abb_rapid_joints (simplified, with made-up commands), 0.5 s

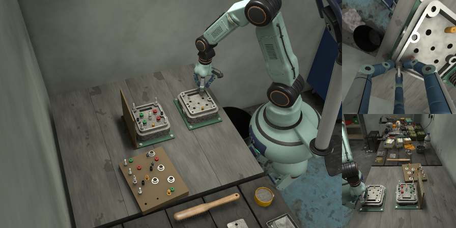R joints 55 12 128 14 36 -64, 192 -297 91, 0 1 -100, 100 -3 0, 25, tips 0 -20 146, 18 10 147, -18 10 146. Torso joints 238. Base. Camera 791 885 1287, -24 -64 -73, -94 34 1
MoveAbsJ [55.0,11.9,128.1,13.6,35.7,-63.8], v10, fine, tool0;
g_MoveTo 24.7;
Set_thumb [0.0,-20.1,146.1];
Set_index [17.9,9.9,146.7];
Set_middle [-17.6,10.4,146.3];
Set_torso [238.1];
Set_base [0.0,0.0,0.0];

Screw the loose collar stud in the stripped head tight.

MoveAbsJ [54.9,11.9,128.2,13.6,35.5,-121.5], v10, fine, tool0;
g_MoveTo 23.1;
Set_thumb [0.0,-18.1,146.0];
Set_index [15.4,8.9,146.7];
Set_middle [-15.6,9.5,146.3];
Set_base [0.1,-0.2,0.0];
